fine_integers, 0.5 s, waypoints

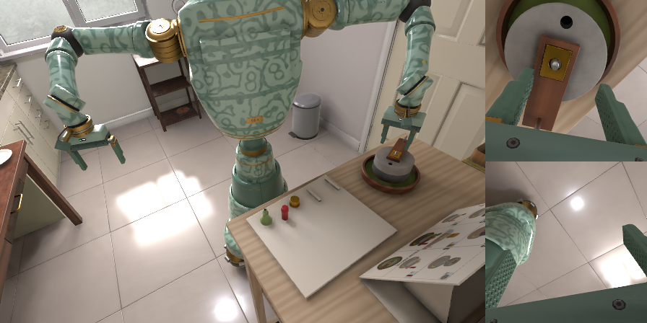R 260 -503 254, 0 0 -100, -1 -100 0, 110. L 292 455 145, 1 0 -100, -72 -69 -1, 64. Base. Camera 928 -99 738, -75 3 -66, 14 98 -11
25958,-50309,25359,31405,-151,13,11000,29236,45494,14467,-28870,12267,-134,6387,0,0,0

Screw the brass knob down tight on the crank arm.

25992,-50308,25344,31409,-149,7,11000,33179,26033,11677,-30473,7629,6,6387,-3,5,1
